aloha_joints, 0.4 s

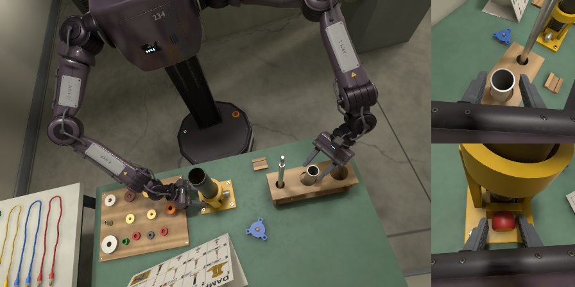R joints 65 34 -115 69 -8 18 -138, 542 -73 738, 21 67 -71, 97 -9 21, 46. L joints 82 59 -109 62 -32 46 -133, 611 343 911, 31 -68 -67, -91 -41 0, 51. Torso joints 763. Base. Camera 816 133 1745, -44 -8 -89, 25 95 -21
[1.428, 1.021, -1.900, 1.088, -0.550, 0.808, -2.322, 0.46, 1.128, 0.589, -2.013, 1.209, -0.140, 0.320, -2.406, 0.42, 0.763, 0.000, 0.000, 0.000]

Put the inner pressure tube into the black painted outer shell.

[1.418, 1.014, -1.898, 1.076, -0.542, 0.811, -2.321, 0.10, 1.128, 0.589, -2.013, 1.208, -0.140, 0.320, -2.406, 0.42, 0.763, 0.000, 0.000, 0.000]
